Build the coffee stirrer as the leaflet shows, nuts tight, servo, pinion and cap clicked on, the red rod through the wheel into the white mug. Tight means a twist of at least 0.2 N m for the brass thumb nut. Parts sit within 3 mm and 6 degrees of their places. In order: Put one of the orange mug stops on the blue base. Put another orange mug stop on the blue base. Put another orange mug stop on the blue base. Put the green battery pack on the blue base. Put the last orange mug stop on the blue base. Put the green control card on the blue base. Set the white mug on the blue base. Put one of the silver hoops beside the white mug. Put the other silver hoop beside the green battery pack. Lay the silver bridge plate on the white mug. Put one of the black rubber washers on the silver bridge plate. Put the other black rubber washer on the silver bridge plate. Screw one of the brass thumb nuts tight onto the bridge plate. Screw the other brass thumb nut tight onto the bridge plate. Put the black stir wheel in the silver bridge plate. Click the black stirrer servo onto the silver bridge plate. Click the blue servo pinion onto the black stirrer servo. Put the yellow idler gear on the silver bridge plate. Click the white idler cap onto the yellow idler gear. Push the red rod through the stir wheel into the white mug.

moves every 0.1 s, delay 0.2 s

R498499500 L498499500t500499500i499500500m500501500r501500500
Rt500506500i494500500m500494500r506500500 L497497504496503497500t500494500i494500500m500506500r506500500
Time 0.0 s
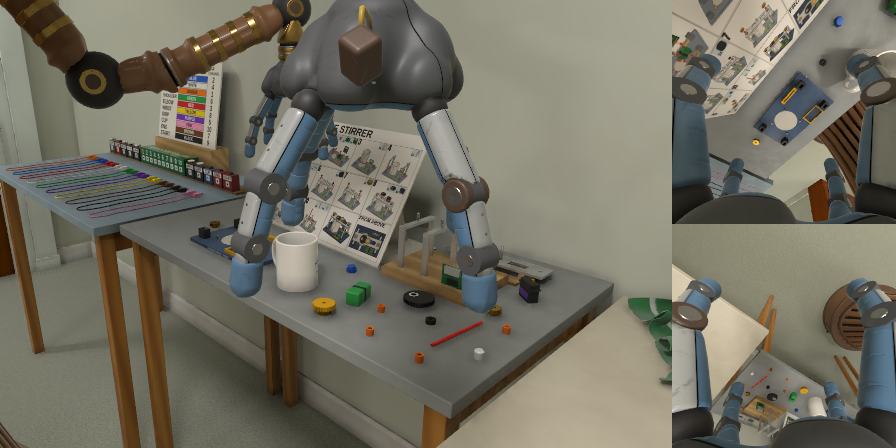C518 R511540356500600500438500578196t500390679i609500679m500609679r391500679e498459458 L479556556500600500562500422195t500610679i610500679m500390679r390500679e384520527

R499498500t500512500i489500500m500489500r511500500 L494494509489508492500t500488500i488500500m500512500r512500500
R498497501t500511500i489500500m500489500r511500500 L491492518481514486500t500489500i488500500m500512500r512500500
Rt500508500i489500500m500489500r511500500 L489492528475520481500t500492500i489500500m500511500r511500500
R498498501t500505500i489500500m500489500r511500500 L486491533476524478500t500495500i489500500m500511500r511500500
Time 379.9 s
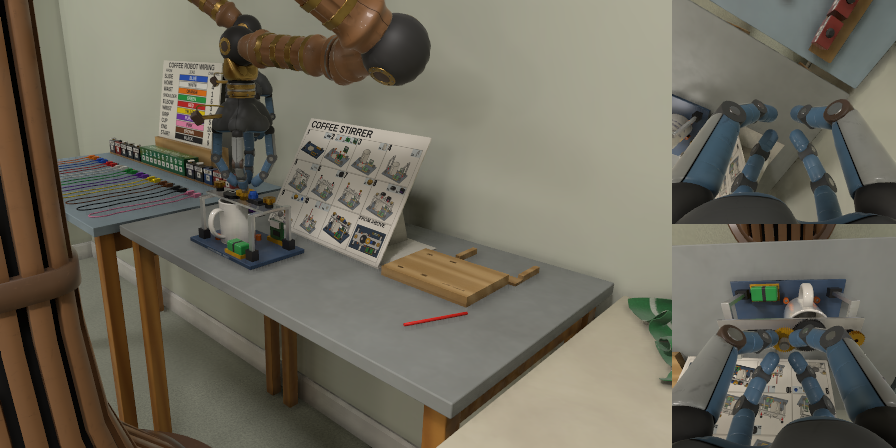C518 R452574551500600500503500600028t500476679i524500679m500523679r477500679e526504478 L440564648499600500453499588032t500526679i525500679m500474679r475500678e355433650

hold
Rm500499500
Ri500500501m501500500
Rt500488504i517500506m500512504r483500506
Rt500461508i556500509m500540508r440500508
Rt500439505i586500498m500565504r411500496
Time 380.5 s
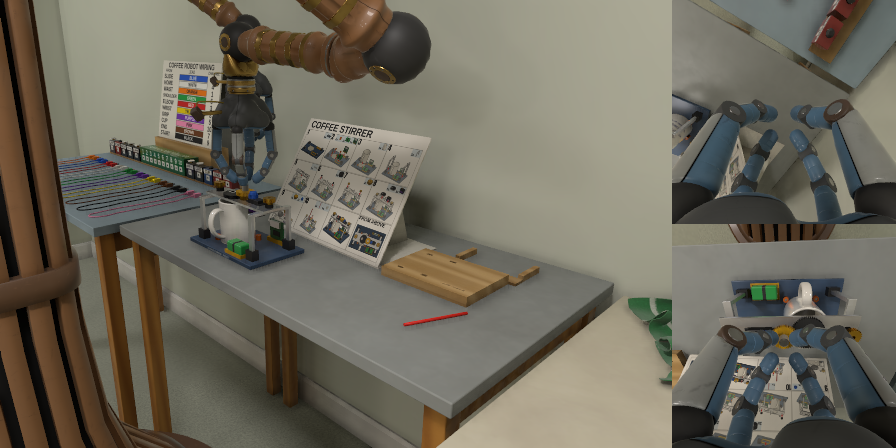C518 R452573551500600500503500600028t500476679i524500679m500524679r476500679e526504478 L439564648499600500453499588032t500526679i525500679m500474679r475500678e355433650

Rt500434496i595501476m500565498r409500479
Rt500456493i568501471m500549492
Rt500475493i536500478
Ri514500489r486500489
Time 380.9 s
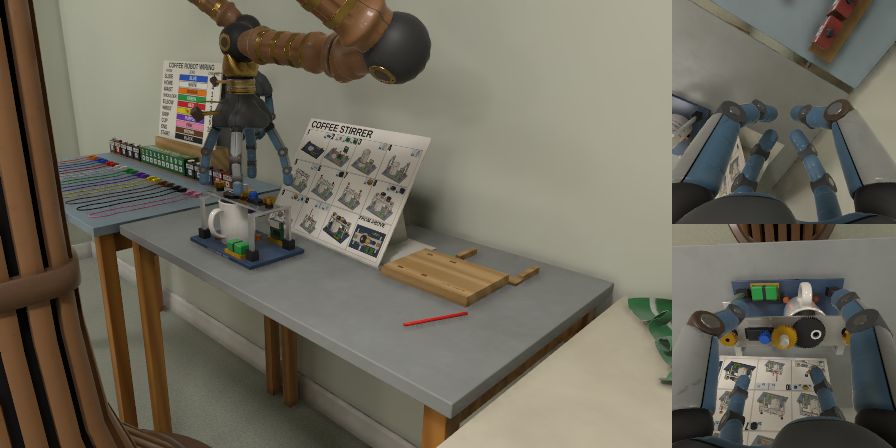C518 R452573551500600500503500600151t500414686i608500681m500584686r390500680e526504478 L439564648499600500453499588032t500526679i525500679m500474679r475500678e355433650

Rt500495498i504500496r488500490
Ri505500496
R500500498t500508500m500498499
R503500495t500515500m500492499
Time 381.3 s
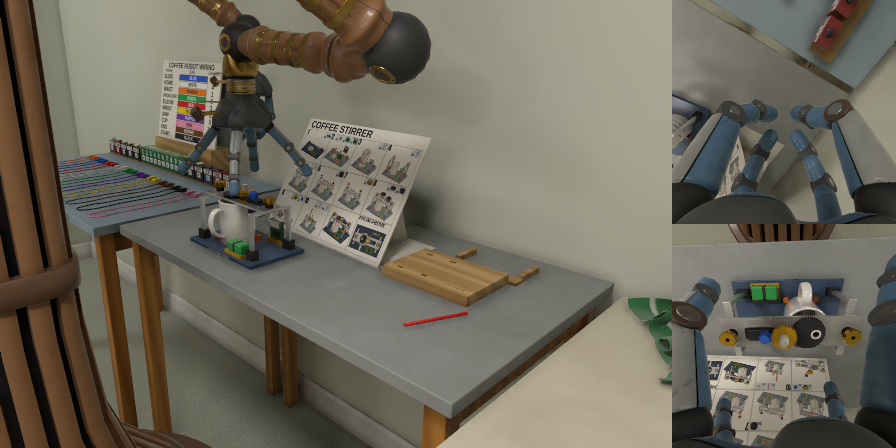C518 R452573551500600500503500600196t500389679i641500662m500609679r359500661e526504478 L439564648499600500453499588032t500526679i525500679m500474679r475500678e355433650

R506501491500499500500m500489500
R508501490t500509500m500489500e507494490
R509501490500499500500t500505500m500488500e507493490
R511502490500499500500t500504500m500489500e507494487
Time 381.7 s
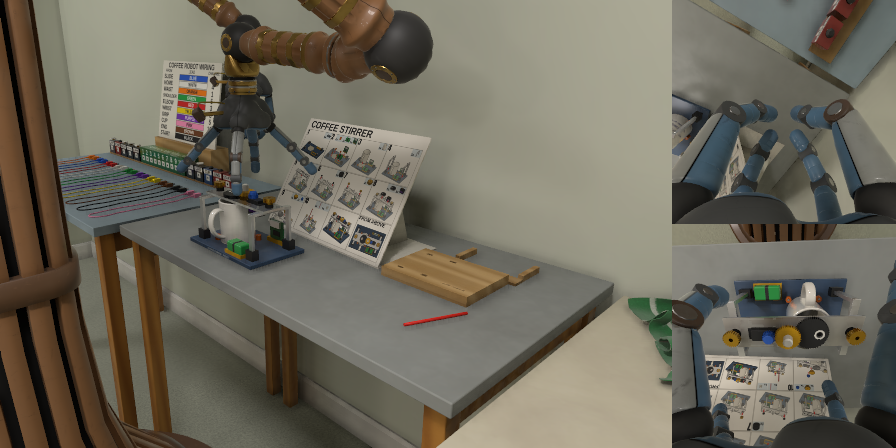C518 R453573550500600500503500600179t500402679i646500658m500601679r354500657e527504476 L439564648499600500453499588032t500526679i525500679m500474679r475500678e355433650

R512503488500498500500t500505500m500489500
R513503486t500507500m500489500
R514503485500499500500t500507500m500489500
R515503484500498500500t500508500m500488500
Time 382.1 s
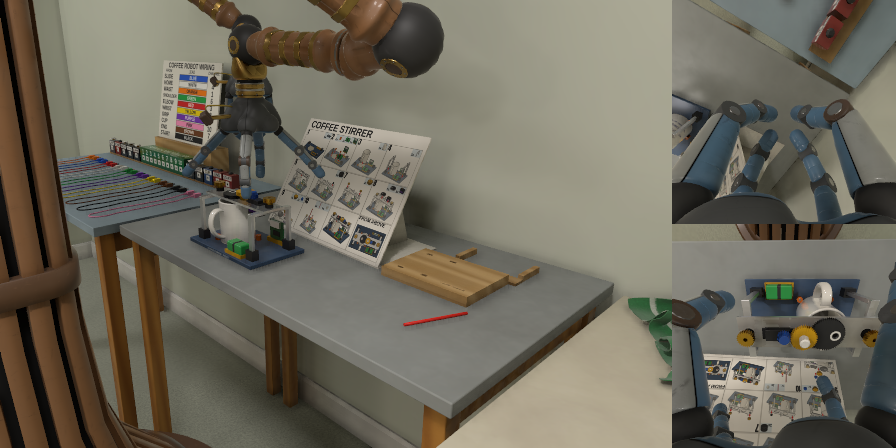C518 R458574546500600500501500600159t500409679i646500657m500587679r354500657e530501470 L439564648499600500453499588032t500526679i525500679m500474679r475500678e355433650

R516503484500498500500t500508500m500488500
R515503485500498500500t500508500m500488500
R515503485500498500500t500508500m500488500
R515504484500498500500t500508500m500488500
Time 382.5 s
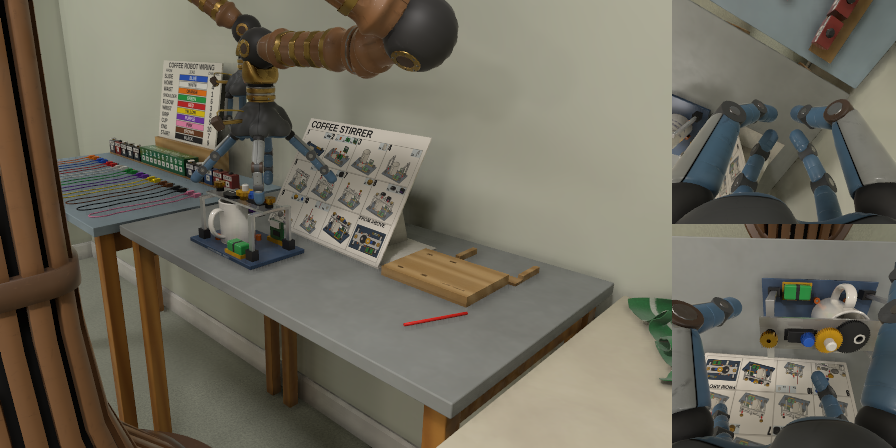C518 R465576539500600500498500600134t500419679i646500657m500573679r354500657e533498461 L439564648499600500453499588032t500526679i525500679m500474679r475500678e355433650

R515503485t500508500m500488500
R515503484500498500500t500511500m500488500e506489483
R515503484t500512500m500487500e506488483
R515503485500498500500t500512500m500487495
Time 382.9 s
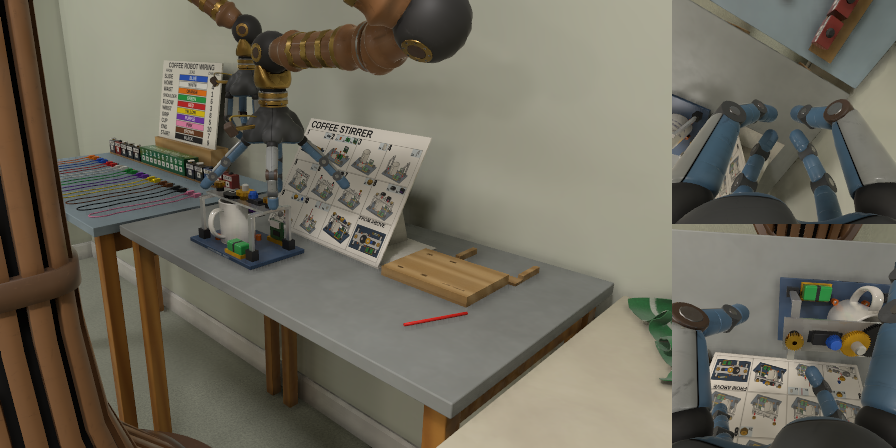C518 R472577533500600500495500600109t500430679i646500657m500558679r354500657e536494451 L440564648499600500453499588032t500526679i525500679m500474679r475500678e355433650

R515503485t500512500m500487489
R515504484500498500500t500512500m500489486
R514504484t500513495m500489489
R515503485499498500500t500513490m500489494
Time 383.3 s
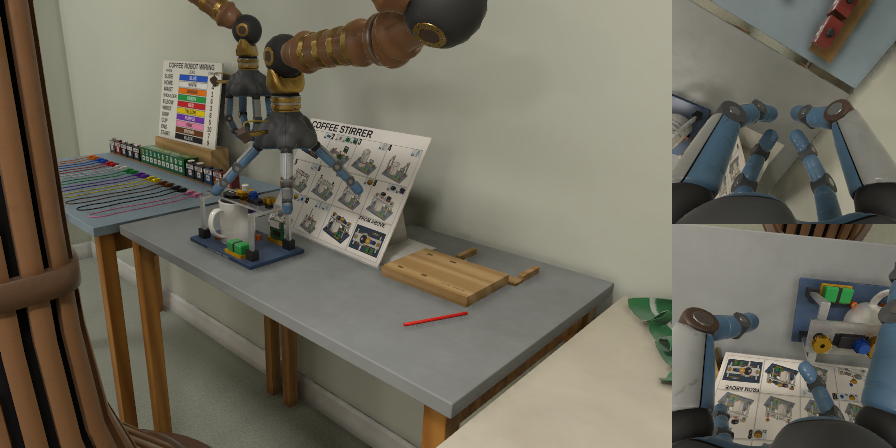C518 R479579527500600501492499600076t500445679i646500657m500541674r354500657e538490443 L440564648499600500453499588032t500526679i525500679m500474679r475500678e354433650

R515503485t500511488m500489498
R515503485500498499500t500511489m500489499
R515503485t500510494m500495500
R514503485500498500500t500508497m500496500
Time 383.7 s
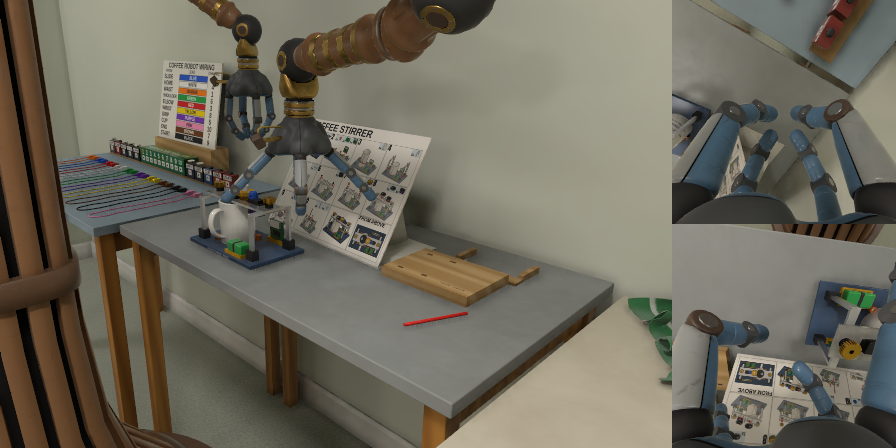C518 R486581520500600500489500599046t500462669i646500657m500527663r354500657e539485434 L440564648499600500453499588032t500526679i525500679m500474679r475500678e354433650

R515503484t500505499
R515503485500498500500t500504500m500498500
R514503485t500504500
R515503484500499500500t500506500e500487487
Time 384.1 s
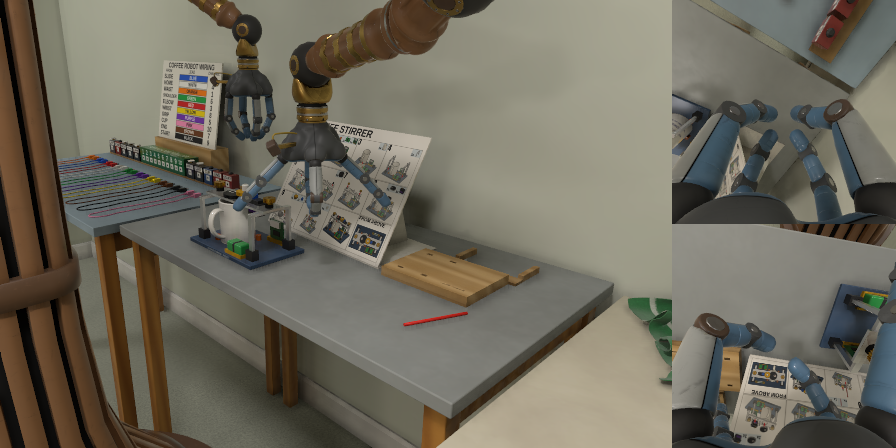C518 R493583514500600500486500599028t500473663i646500657m500521663r354500657e539481426 L440564648499600500453499588032t500526679i525500679m500474679r475500678e354433650

R515504485500498500500t500502499i499500501m500497499r501500501
R515503485500498500500t500504497i496500503m500493496r505500505
R513503486500498500500t500502500i499500500m500501500r500501500
R508501491i501500499m500503501r499500499
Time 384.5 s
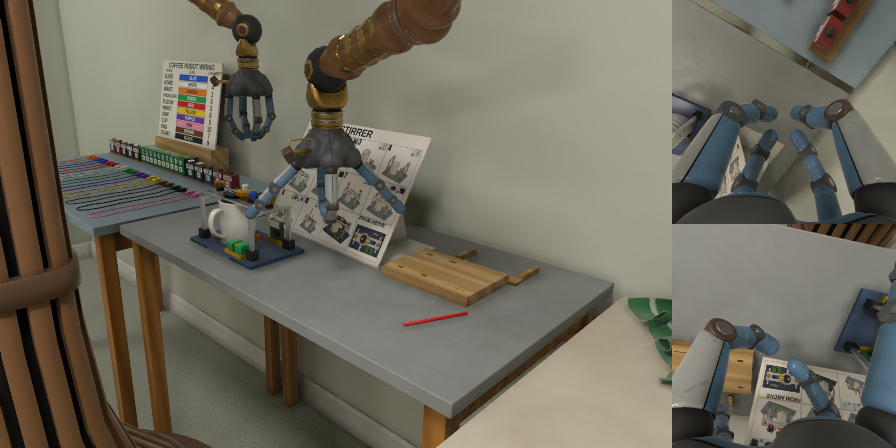C518 R500584507500600500483500599021t500479663i646500657m500519663r354500657e539475419 L440564648499600500453499588032t500526679i525500679m500474679r475500678e355433650

R502500497
Rr496500496
hold
hold
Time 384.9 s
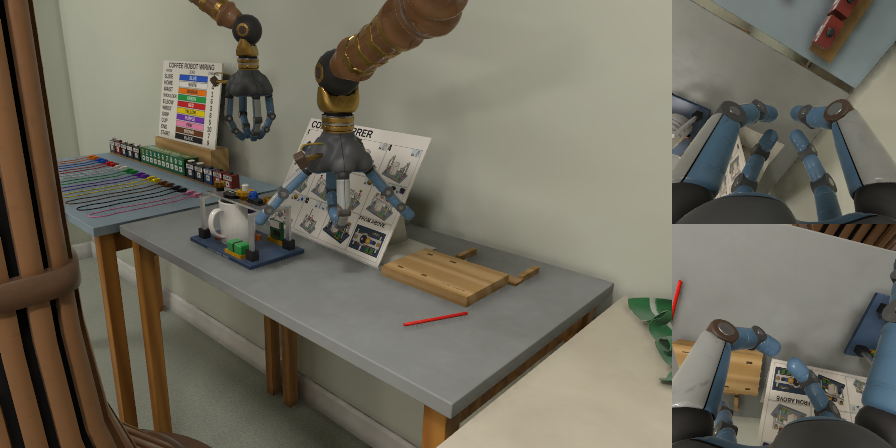C518 R504585504500600500482500598019t500481663i646500658m500519662r357500660e538472415 L440564648499600500453499588032t500526679i525500679m500474679r475500678e355433650

hold
hold
R498499500
hold
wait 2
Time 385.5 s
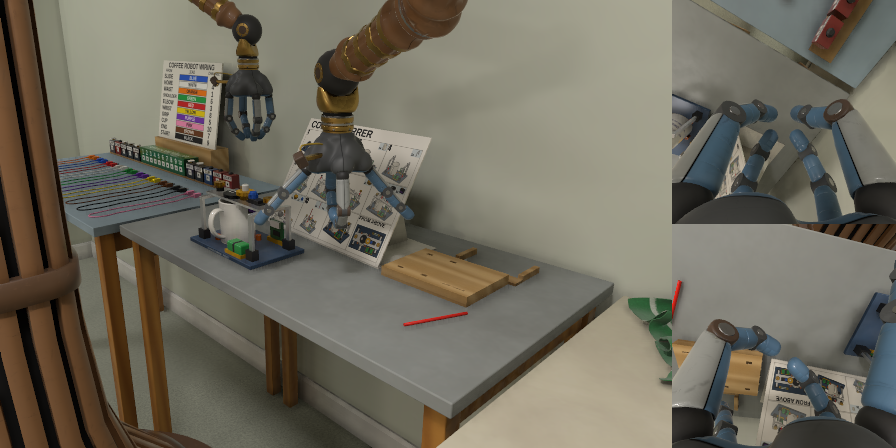C518 R503585504500600500482500598020t500481663i646500658m500520662r357500660e538473415 L440564648499600500453499588032t500526679i525500679m500474679r475500678e355433650

R506501493500499500500
R513503486
R515503484500498500500
R515503484
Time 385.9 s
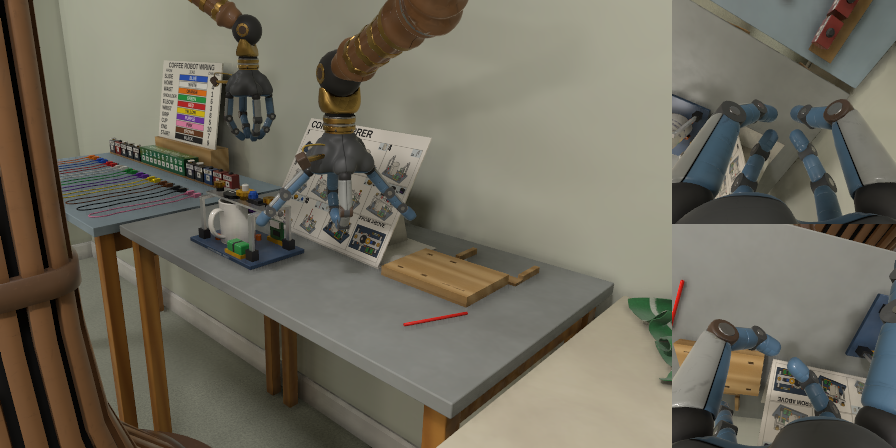C518 R505586502500600500481500598020t500481663i646500658m500520662r357500660e538472414 L440564648499600500453499588032t500526679i525500679m500474679r475500678e355433650

R515503485500498500500
R514504485500498500500
R514503486
R515503485500498500500
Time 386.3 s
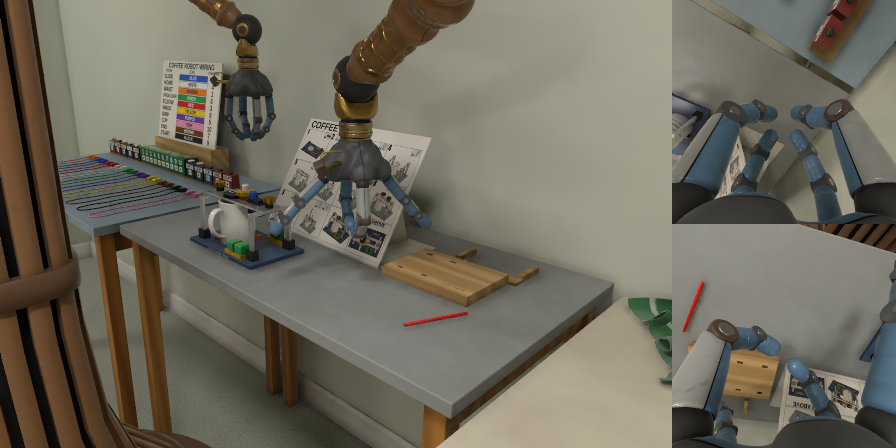C518 R512587495500600500478500597020t500481663i646500658m500520662r357500660e537467408 L440564648499600500453499588032t500526679i525500679m500474679r475500678e355433650

R514503485
R514503485500498499500
R515503485500498499500e500489495
R514503485500498500500
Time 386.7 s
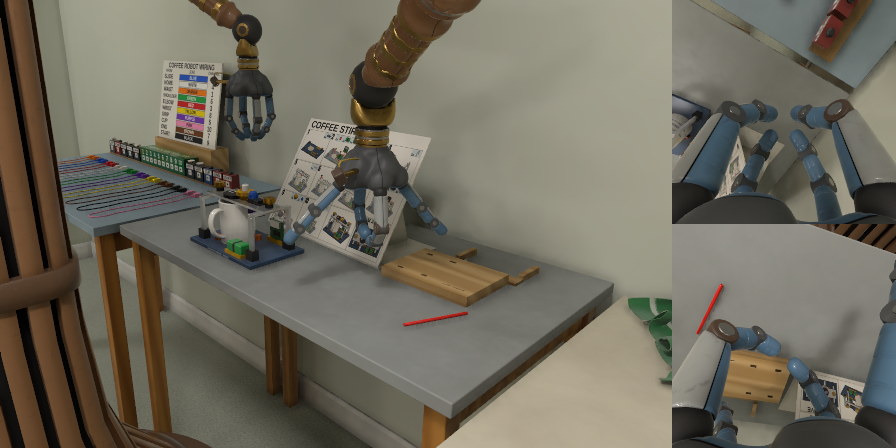C518 R519589489500600500475500597020t500481663i646500658m500520662r357500660e536463403 L440564648499600500453499588032t500526679i525500679m500474679r475500678e355433650

R514503486
R515503486500499500500
R514503485500498500500e493501488
R514503485500498500500e488510483
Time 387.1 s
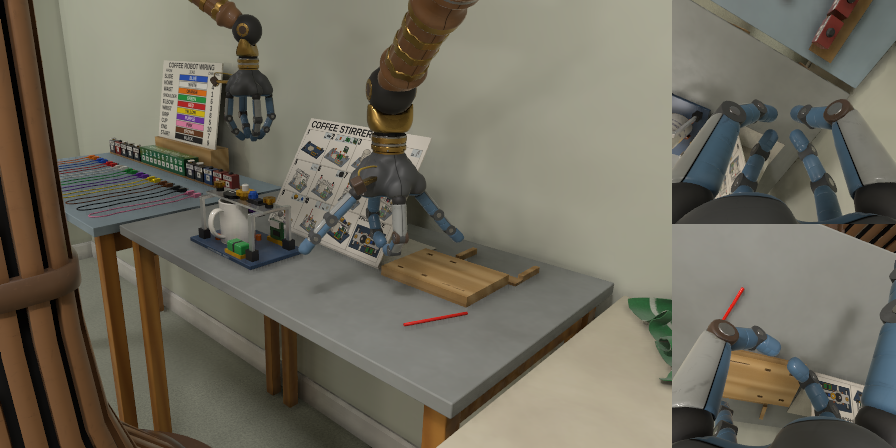C518 R526591483500600500473500596020t500481663i646500658m500520662r357500660e535459399 L440564648499600500453499588032t500526679i525500679m500474679r475500678e355433650

R514503485500498499500
R515503485500498499500
R515502485
R514503486500498500500e492504489
